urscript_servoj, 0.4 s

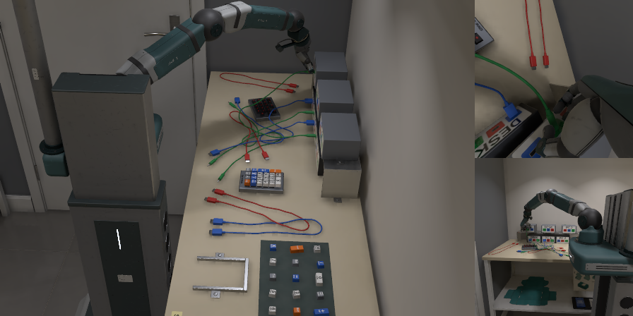R joints 50 61 47 45 -68, 517 -592 135, -32 -48 -81, 92 5 -39, 14, tips 18 27 107, 17 66 108, 6 44 72. Torso joints 665. Base. Camera -1410 -417 1184, 80 4 -60, 5 -100 0
servoj([0.8796, 1.0620, 0.8242, 0.7770, -1.1804])
rq_move(219)
set_thumb([0.018, 0.027, 0.107])
set_index([0.017, 0.066, 0.108])
set_middle([0.006, 0.044, 0.072])
set_torso([0.665])
set_base([0.000, 0.000, 0.0000])

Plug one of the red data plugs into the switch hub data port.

servoj([0.8520, 0.9202, 0.9829, 0.7592, -1.1821])
rq_move(224)
set_thumb([0.017, 0.028, 0.106])
set_index([0.017, 0.066, 0.107])
set_middle([0.006, 0.043, 0.074])
